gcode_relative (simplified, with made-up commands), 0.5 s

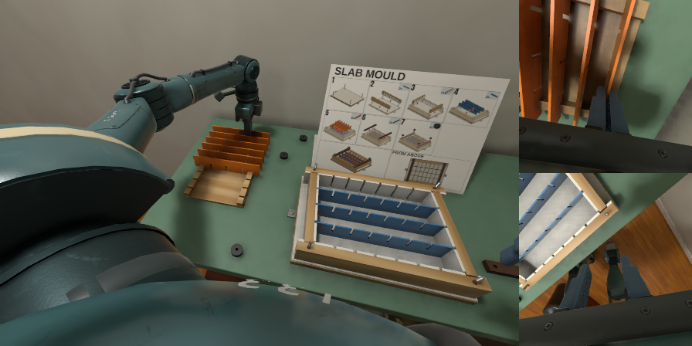R 391 -146 210, 0 0 -100, 0 -100 0, 41. L 543 481 45, 0 0 -100, 89 46 0, 3. Base. Head 40 46. Camera 91 52 486, 53 45 -72, 64 -77 0

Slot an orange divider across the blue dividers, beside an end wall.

T2 G91 G1 X0.3 Y-0.5 Z53.9 A0.0 B0.0 C0.0 S0.0
